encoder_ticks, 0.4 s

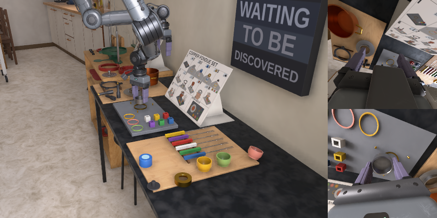R joints 15 34 -69 93 -48 -56 98, 240 -139 80, 1 0 -100, -27 96 0, 57. L joints 15 -9 -28 83 -4 -100 34, 463 -6 261, 0 0 -100, 0 -100 0, 94. Torso joints 647. Base. Camera -426 -1326 633, 51 75 -41, 83 -56 1
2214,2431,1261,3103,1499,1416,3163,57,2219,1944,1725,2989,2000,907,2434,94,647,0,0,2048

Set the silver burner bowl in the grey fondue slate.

2239,2363,1231,3003,1547,1434,3100,49,2219,1943,1726,2989,1999,907,2433,94,647,0,0,2048
